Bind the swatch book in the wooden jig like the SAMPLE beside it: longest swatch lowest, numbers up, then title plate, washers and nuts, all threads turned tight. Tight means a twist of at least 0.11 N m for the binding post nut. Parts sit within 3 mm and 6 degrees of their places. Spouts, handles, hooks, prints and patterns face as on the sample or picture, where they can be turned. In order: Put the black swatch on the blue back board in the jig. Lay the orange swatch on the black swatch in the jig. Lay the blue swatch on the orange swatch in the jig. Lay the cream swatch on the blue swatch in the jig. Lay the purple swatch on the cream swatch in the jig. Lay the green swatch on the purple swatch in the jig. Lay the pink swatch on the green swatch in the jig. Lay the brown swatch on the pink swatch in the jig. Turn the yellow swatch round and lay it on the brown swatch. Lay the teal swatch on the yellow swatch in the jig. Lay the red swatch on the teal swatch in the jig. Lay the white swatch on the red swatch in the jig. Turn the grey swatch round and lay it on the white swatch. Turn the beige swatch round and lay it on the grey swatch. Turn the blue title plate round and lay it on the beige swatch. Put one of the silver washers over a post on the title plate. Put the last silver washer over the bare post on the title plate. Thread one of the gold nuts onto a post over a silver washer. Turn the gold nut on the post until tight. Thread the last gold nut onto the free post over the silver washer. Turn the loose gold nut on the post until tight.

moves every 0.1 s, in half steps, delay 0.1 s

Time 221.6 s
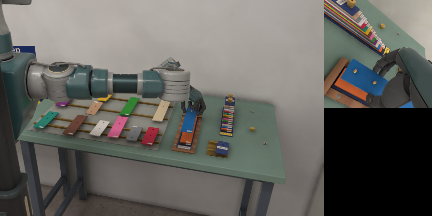C529 R539675567503600504598498480042t515518624i524575626m507575625r490541562l479539557e513608488

R499502497
R499502497
R499506497
R496508498t501504500m500498500
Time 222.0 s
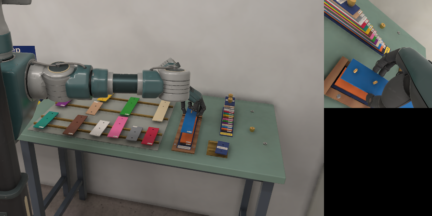C529 R539676567503600504598498480042t515518624i524575626m507575625r490541562l479539557e513608488

R496510498
R496514498
R499516497
R499516497
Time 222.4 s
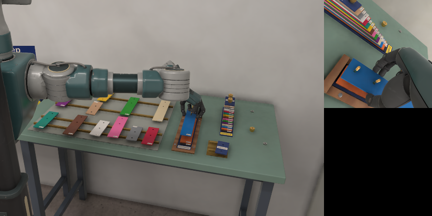C529 R539680567503600504598498480042t515518625i524575626m507575625r490541562l479539557e513608489

R498514499
R498514499
R496514498
R496516498
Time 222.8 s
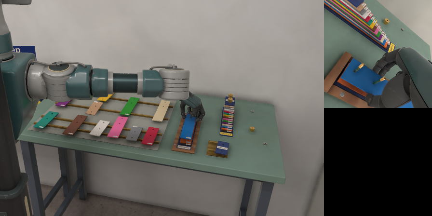C529 R539683567503600504598498480042t515518625i524575626m507575625r490541562l479539557e512608490

R498516499
R499514497
R499512497
R498508499t500503500
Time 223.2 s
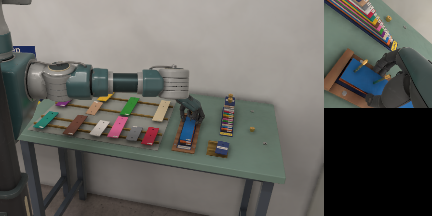C529 R539687567503600504598498480042t515518625i524575626m507575625r490541562l479539557e512608492

Rt500501500i500499500m500499500
R497500497t500499500i500501500m500501500
Rt500499500i500502500m500502500
Rt500498500i500503500m500503500
